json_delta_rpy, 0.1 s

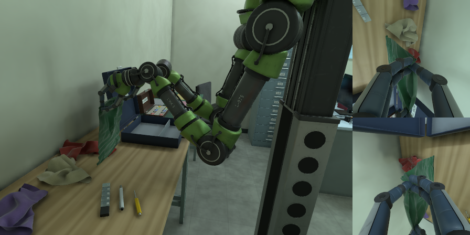R 637 -112 1116, 59 1 -81, -81 -1 -59, 0, tips 0 -7 146, 12 3 147, -12 4 147. L 637 70 1116, 59 0 -81, 81 0 59, 0, tips 0 6 146, 12 -5 147, -12 -5 147. Base. Camera 219 847 1356, 15 -94 -31, -98 -18 5

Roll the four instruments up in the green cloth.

{"right": {"position": {"x": 0.7, "y": -0.6, "z": 10.5}, "rotation": {"roll": -0.4, "pitch": -1.2, "yaw": 0.0}}, "left": {"position": {"x": 1.8, "y": 0.6, "z": 9.6}, "rotation": {"roll": 0.1, "pitch": -1.3, "yaw": 0.0}}}
